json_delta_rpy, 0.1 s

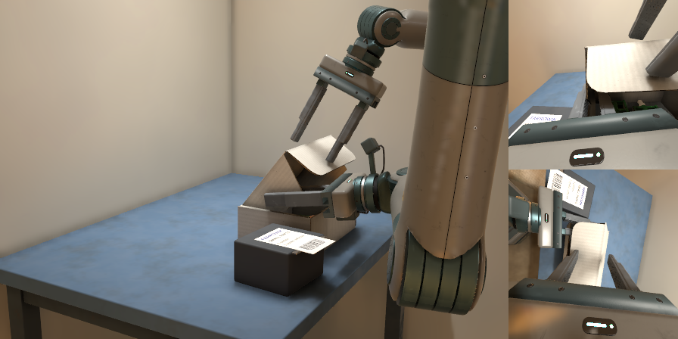R 570 155 201, 17 44 -88, 75 53 40, 72. L 556 247 110, 76 63 -16, 64 -77 5, 20. Base. Camera -422 738 412, 89 -41 -22, -42 -91 0

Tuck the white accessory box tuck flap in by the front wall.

{"left": {"position": {"x": -17.3, "y": -13.4, "z": 3.7}}}
